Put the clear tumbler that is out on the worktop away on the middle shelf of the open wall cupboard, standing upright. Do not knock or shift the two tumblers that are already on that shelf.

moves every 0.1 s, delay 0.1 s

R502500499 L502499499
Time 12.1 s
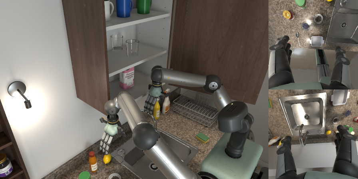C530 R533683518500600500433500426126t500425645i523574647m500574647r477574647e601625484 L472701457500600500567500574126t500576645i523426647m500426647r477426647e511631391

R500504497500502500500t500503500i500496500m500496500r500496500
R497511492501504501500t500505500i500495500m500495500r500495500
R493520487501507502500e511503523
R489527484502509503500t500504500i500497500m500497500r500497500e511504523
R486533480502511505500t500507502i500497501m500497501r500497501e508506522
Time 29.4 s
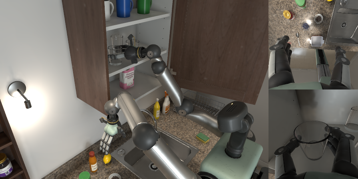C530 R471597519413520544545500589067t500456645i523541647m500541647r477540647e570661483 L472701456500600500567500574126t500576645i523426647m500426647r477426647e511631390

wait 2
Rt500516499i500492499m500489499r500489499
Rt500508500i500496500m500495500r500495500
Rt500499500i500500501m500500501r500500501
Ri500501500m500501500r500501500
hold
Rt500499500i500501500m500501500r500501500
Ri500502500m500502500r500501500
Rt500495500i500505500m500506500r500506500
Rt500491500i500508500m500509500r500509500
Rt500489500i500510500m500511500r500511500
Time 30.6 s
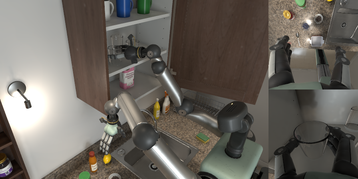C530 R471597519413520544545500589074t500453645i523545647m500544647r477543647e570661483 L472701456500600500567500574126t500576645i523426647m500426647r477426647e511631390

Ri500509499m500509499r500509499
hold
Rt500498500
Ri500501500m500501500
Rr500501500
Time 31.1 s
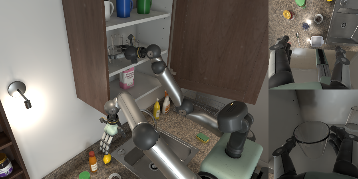C530 R471597519413520544545500589096t500443645i523556646m500556646r477555646e570661483 L472701457500600500567500574126t500576645i523426647m500426647r477426647e511631390

hold
hold
R506499498
R512499495
R519498492
R526497489
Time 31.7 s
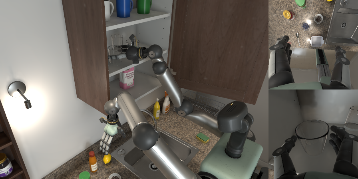C530 R474597518413520544545500589096t500442645i523556646m500556646r477556646e569663484 L472701456500600500567500574126t500576645i523426647m500426647r477426647e511631390

R532496485501500501500
R537496483501500502500
R539496481501500502500
R540497481501500502500
R537497482501500503500
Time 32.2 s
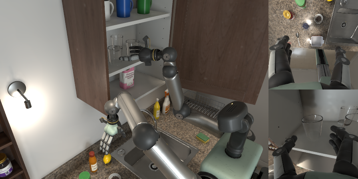C530 R491595509412516544545500589096t500442645i523556646m500556646r477556646e568671488 L472701456500600500567500574126t500576645i523426647m500426647r477426647e511631390

R532497485501500503500
R525497489501500502500
R517498492501501501500
R510499496
R506499498
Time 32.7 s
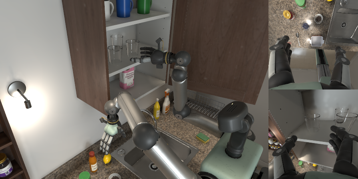C530 R504594502412511545546500589096t500442645i523556646m500556646r477556646e569674492 L472701457500600500567500574126t500576645i523426647m500426647r477426647e511631391

R503499499
hold
hold
hold
hold
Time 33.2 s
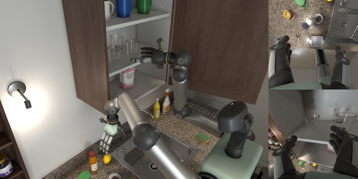C530 R504594502412512545546500589096t500442645i523556646m500556646r477556646e569674492 L472701457500600500567500574126t500576645i523426647m500426647r477426647e511631391

hold
hold
hold
hold
hold
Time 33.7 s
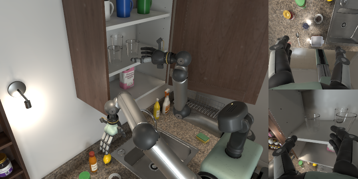C530 R504594502412512545546500589096t500442645i523556646m500556646r477556646e569674492 L472701457500600500567500574126t500576645i523426647m500426647r477426647e511631391

done
